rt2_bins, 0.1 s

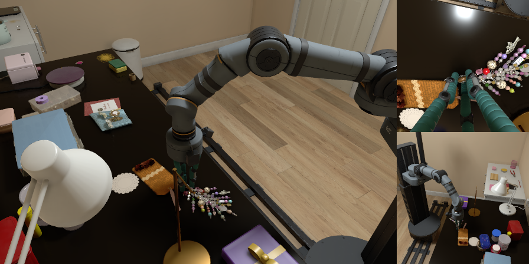R 685 -30 763, 0 0 -100, -100 8 0, 20. Base. Camera 621 623 1487, 3 -78 -62, -100 -4 0

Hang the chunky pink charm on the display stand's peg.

0 123 127 129 128 128 128 231 128 128 128
